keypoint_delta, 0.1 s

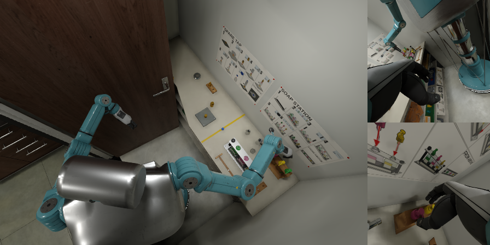R 533 1136 220, 3 100 -1, 95 -3 -30, 53, tips 14 13 124, 24 81 125, 7 81 125. L -351 1098 391, 3 100 -2, -88 3 48, 45, tips 16 -17 125, 24 -76 126, 6 -77 126. Base. Camera 2169, -2 94 34, 100 2 0

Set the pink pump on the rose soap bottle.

R499512501508500498493500503t501507500i500494500m500494500 L500500500504500498496500502t500500500i500500500m500500500 B500500500
